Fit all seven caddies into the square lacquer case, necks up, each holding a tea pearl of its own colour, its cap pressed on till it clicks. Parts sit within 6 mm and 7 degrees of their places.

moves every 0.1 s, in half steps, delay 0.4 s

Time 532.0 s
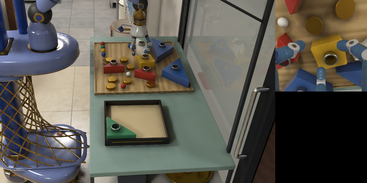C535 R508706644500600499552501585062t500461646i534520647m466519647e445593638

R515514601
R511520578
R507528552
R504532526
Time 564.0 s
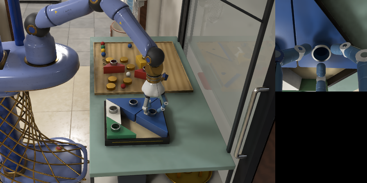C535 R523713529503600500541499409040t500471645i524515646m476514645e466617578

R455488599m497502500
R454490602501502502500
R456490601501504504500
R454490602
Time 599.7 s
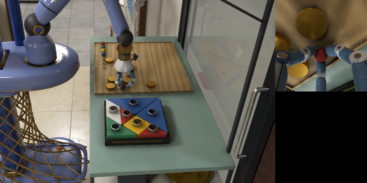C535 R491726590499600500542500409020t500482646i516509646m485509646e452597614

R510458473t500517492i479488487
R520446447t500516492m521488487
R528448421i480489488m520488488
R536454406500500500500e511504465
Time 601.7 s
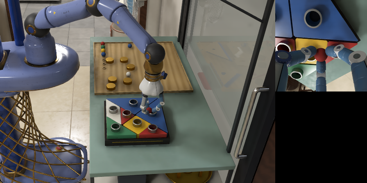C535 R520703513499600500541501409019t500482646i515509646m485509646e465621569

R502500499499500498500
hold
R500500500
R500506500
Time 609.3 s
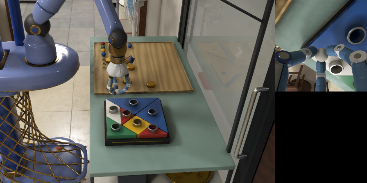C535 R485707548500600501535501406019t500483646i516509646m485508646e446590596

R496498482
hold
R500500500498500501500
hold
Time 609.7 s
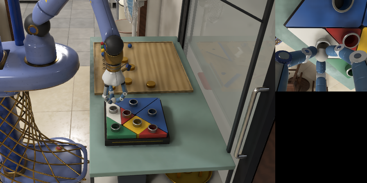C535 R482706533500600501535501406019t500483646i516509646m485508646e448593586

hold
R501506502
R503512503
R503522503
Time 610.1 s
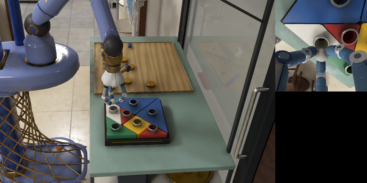C535 R482706531500600500535500406019t500483646i516509646m485508646e448593585

R501530504t500510495i487493493m513493493
R499528503t500503499i495497498m505497498
R500518500t500499500i501500500m499500500e510510499
R500508500t500499500i501501500m499501500e507506502
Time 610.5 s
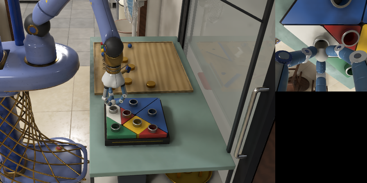C535 R482708532500600500535500406019t500483646i516509646m485508646e449594585

Rt500499500i501501500m499501500e503504501
Rt500498500i502501500m498501500
Rt500495500i504502500m496502500
Rt500495500
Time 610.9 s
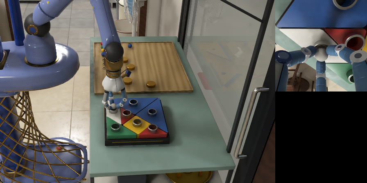C535 R482713532500600500535500406022t500482646i517509646m483509646e451596584

Rt500496500m497502500
R500498500i501501500
R499490503
R497482511t500497500i503502500m497502500
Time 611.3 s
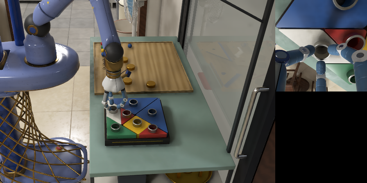C535 R482713532500600500535500406029t500478646i520511646m480511646e452596584

R494482538500498500500t500493500i506504500m494504500
R490488565500494500500
R486494591500488500500
R485496606500486500500
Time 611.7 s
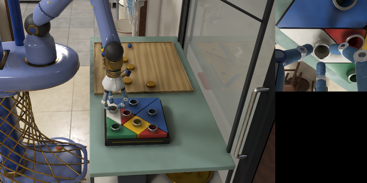C535 R482712532500600500535500406034t500475646i522512646m478512646e451596585

R483498613500484500500
R482498616503482501500
R482500616503482501500
R482500616501482502500
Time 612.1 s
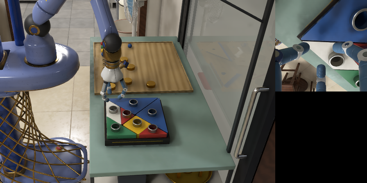C535 R480709547500600499540499408047t500469646i527516646m473516646e446590592

R482502616501482502500
R484502615502482499500
R484502615502482499500
R482502616503482501500
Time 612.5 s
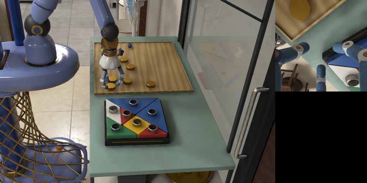C535 R476709571501600499551499414047t500468646i528516646m472516646e437584602

R482504616503482501500
R481504614502482499500
R482506616502482499500e478502547
R482506616503482501500
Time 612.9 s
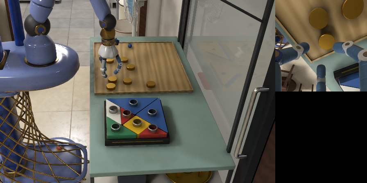C535 R472710595501600499562499422048t500468646i528516646m472516646e429581611

R482506616503482501500
R481508614503484501500
R482510616502484499500
R484512615502486499500
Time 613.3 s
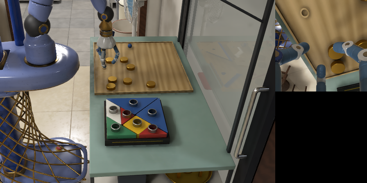C535 R468711619501600499572499430048t500468646i528516646m472516646e424581620

R482514611502490499500
R482518605503494501500
R487528582
R492534558
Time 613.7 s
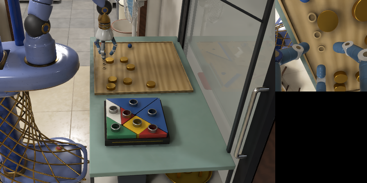C535 R465713643500600499580499439048t500468646i528516646m472516646e420583630

R497534528
R499530511
R500518500
hold
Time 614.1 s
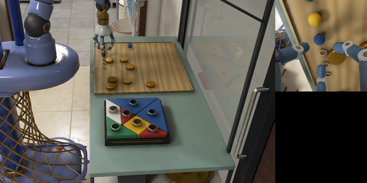C535 R462718663500600499582500442048t500468646i528516646m472516646e419588641

hold
hold
R502510499
R499518498498500501500t500502500i498499500m502499500
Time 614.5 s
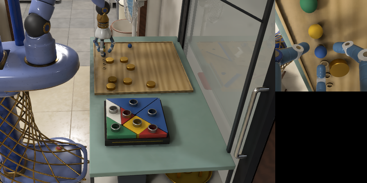C535 R461723665500600500582500442048t500468646i528516646m472516646e422592646

R499514498t500508500i493496500m507496500
R500506500t500511500i490494500m510494500
Rt500511500i490494500m510494500
Rt500502499i497498499m504498499
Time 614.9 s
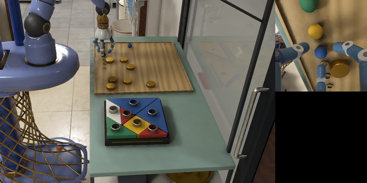C535 R461724665500600500582500442047t500468646i528516646m472516646e422593646

Rt500510496i487492494m513492494
Rt500519491i477487486m523487486
Rt500524487i472484480m528484480
R500498500
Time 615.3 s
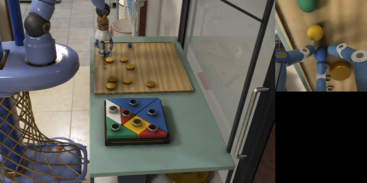C535 R461726665500600500582500442025t500480646i518510646m482510647e423594647

R499488498
R502476493t500522488
R514468472i473484481
R525464448
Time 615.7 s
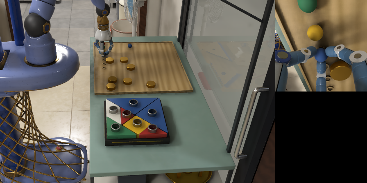C535 R461726665500600500582500442018t500483645i515509645m485509645e423594647

R537468422
R542472406
R546476398
R546478398
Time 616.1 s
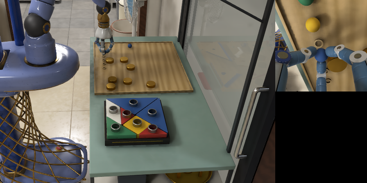C535 R463721661500600500582500442018t500483645i515509645m486509645e422591644

R548482398
R548484398
R547484396
R546484396
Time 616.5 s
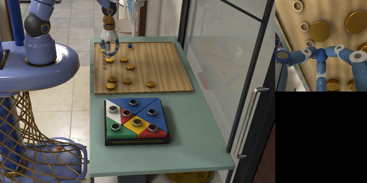C535 R472715642500600500582500442018t500483645i515509645m486509645e426586633

R547486396
R547488396e532508468
R548490398
R548490398
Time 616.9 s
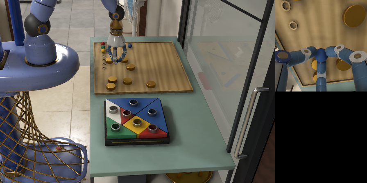C535 R482711621500600500582501442018t500483645i515509645m486509645e431585623

R547490396
R546490396
R546492398
R548492398
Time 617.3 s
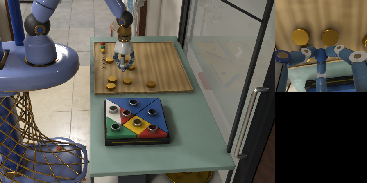C535 R491709599499600500582501442018t500483645i515509645m486509645e438586615

R547492396
R547494396
R547494396
R548496398
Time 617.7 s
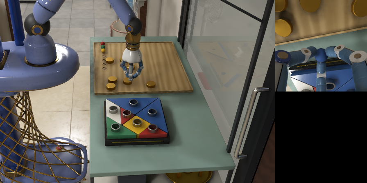C535 R501707578499600500582501442018t500483645i515509645m486509645e446590606

R546496396
R544496399
R542498406
R537502420
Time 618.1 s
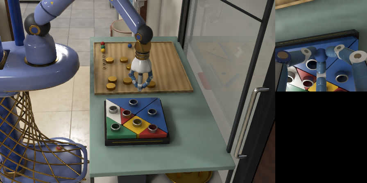C535 R511706556499600500582501442018t500483645i515509645m486509645e455598595

R526504445
R516506467
R508504485
hold
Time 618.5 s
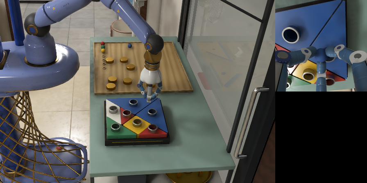C535 R520705535499600500582501442018t500483645i515509645m486509645e462608582

hold
R499498503499500498500
hold
R500498500
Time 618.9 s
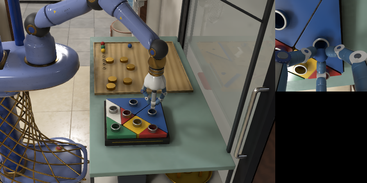C535 R523706529499600500582501442018t500483645i515509645m486509645e464615576

R499500498
R499506498
R499514498
R499522498500498500500
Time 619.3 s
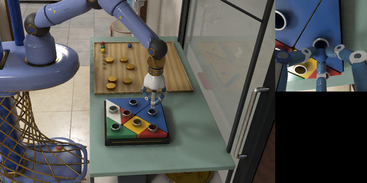C535 R523706529500600500582500442018t500483645i515509645m486509645e464614577

R499528498t500517491i479488487m520487487
R500526500t500506498i492496497m507495497e509516503
R500520500t500499500i501500500m500501500
Rt500499500i501500500m499501500
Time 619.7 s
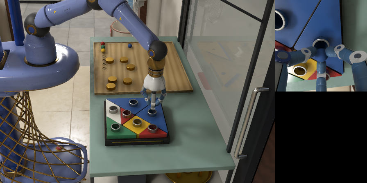C535 R523708529500600500582500443018t500483645i515509645m486509645e464615576

Rt500499499i501501499m499501499
Rt500498499i501501499m499501499
Ri502501500m498501500
Rt500498500
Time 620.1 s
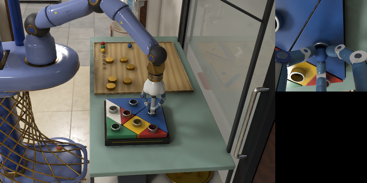C535 R523713529500600500582500443022t500481646i516510646m484510646e466618576

Rt500498501i502501501m498501501
Rt500497501i503501501m497501501
R499490503t500497501i503501501m497501501
R495480510t500496501i504502501m496502501
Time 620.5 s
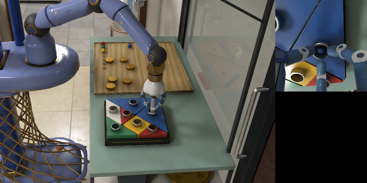C535 R523713529500600500582500443025t500479645i518511645m482511645e466618576

R485478532t500492501i507504501m493504501
R477482556
R466488583
R459492598
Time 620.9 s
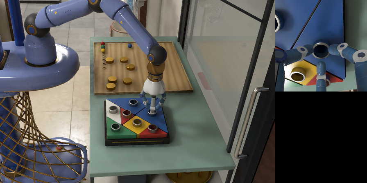C535 R523712529500600500582500443032t500476646i521512646m480512646e466617577

R453494606
R454496608
R454498608
R454500608501502504500
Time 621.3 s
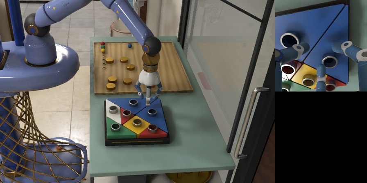C535 R517709542501600500582499443046t500469647i527515647m473516647e462608584

R454500608
R456500608
R456502608
R454502608
